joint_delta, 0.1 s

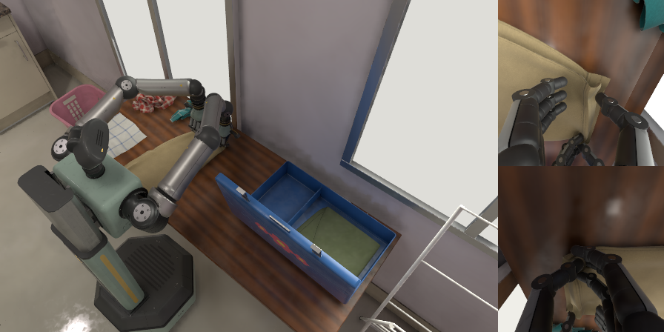R joints 112 2 -129 59 -65 42 -33, 652 -65 31, -5 6 -100, -100 -3 5, 0, tips 0 -5 142, 23 -5 143, 0 14 147, -23 -3 144. L joints 111 4 -124 60 -72 37 -36, 649 77 42, -3 -3 -100, 100 -1 -3, 44, tips 0 32 145, 23 -30 147, 0 -30 147, -23 -30 147. Torso joints 548. Base. Camera -211 -920 1452, 47 37 -80, 62 -78 0

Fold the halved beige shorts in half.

R500500500500500500500499t500509495i500501500m500490496r500497498 L498492492482500509490501t500500500i500499500m500499500r500500500 B500500500
